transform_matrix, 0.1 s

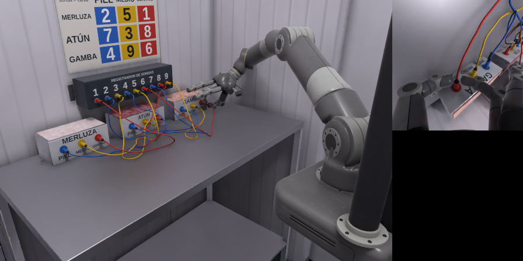R 805 -118 43, 30 63 -72, -16 77 62, 13, tips 0 -20 157, 30 115 165, 0 16 158, -30 114 166. Base. Camera -266 682 475, 76 -53 -39, -58 -82 -2
matrix: -0.942 -0.155 0.296 0.805 0.072 0.771 0.632 -0.118 -0.327 0.617 -0.716 0.043; gripper: 0.013; thumb: 0.000 -0.020 0.157; index: 0.030 0.115 0.165; middle: 0.000 0.016 0.158; ring: -0.030 0.114 0.166
base: 0.000 0.000 0.000

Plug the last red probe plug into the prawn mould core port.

matrix: -0.943 -0.155 0.293 0.799 0.069 0.772 0.632 -0.121 -0.324 0.617 -0.717 0.046; gripper: 0.034; thumb: 0.000 -0.030 0.158; index: 0.030 0.124 0.157; middle: 0.000 0.028 0.160; ring: -0.030 0.124 0.158
base: 0.000 0.000 -0.001
